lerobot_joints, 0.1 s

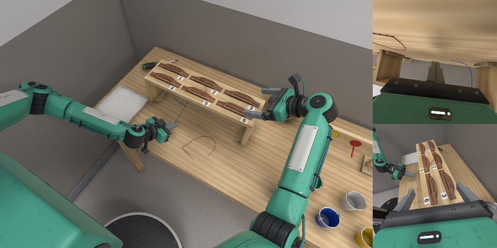R joints 43 25 -15 70 86 -89 111, 719 -223 247, 13 84 -52, 99 -14 2, 110. L joints 47 33 -93 102 -17 -54 -91, 591 58 47, 82 -27 -51, 31 95 0, 0. Torso joints 755. Camera 183 -281 871, 45 30 -84, 52 -86 -3
{"right_j1.pos": 42.6, "right_j2.pos": 25.2, "right_j3.pos": -14.9, "right_j4.pos": 69.9, "right_j5.pos": 86.4, "right_j6.pos": -88.7, "right_j7.pos": 110.5, "right_grip.pos": 100, "left_j1.pos": 46.5, "left_j2.pos": 33.0, "left_j3.pos": -93.2, "left_j4.pos": 101.6, "left_j5.pos": -16.7, "left_j6.pos": -54.4, "left_j7.pos": -90.8, "left_grip.pos": 0, "t1.pos": 754.7}

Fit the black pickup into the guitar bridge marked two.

{"right_j1.pos": 42.6, "right_j2.pos": 25.2, "right_j3.pos": -14.9, "right_j4.pos": 69.9, "right_j5.pos": 86.4, "right_j6.pos": -88.7, "right_j7.pos": 110.6, "right_grip.pos": 100, "left_j1.pos": 47.9, "left_j2.pos": 34.1, "left_j3.pos": -94.8, "left_j4.pos": 103.6, "left_j5.pos": -13.0, "left_j6.pos": -54.0, "left_j7.pos": -92.4, "left_grip.pos": 3, "t1.pos": 754.5}
